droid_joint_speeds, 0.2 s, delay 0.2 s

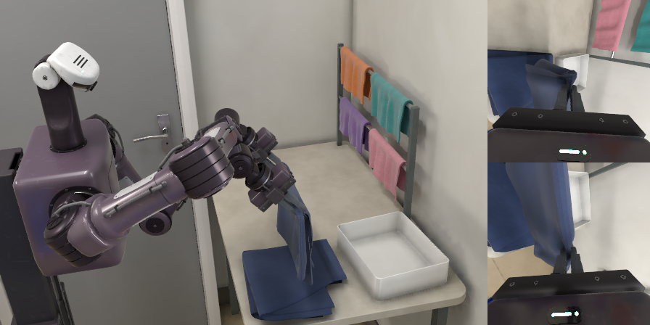R joints 122 18 -110 108 -71 -16 89, 563 -35 313, 67 -1 -75, 75 -1 67, 7. L joints 22 1 -7 122 -5 -103 -79, 568 175 312, 66 -1 -75, 75 -2 67, 7. Torso joints 760. Base. Camera 279 -1178 1081, 12 87 -47, 98 -17 -7

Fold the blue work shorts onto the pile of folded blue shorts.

[-0.04, -0.01, -0.02, -0.13, 0.05, 0.00, -0.11, 0.94, 0.08, -0.01, 0.01, -0.13, 0.00, 0.05, 0.00, 1.00, 0.000, 0.000, 0.000, 0.00]
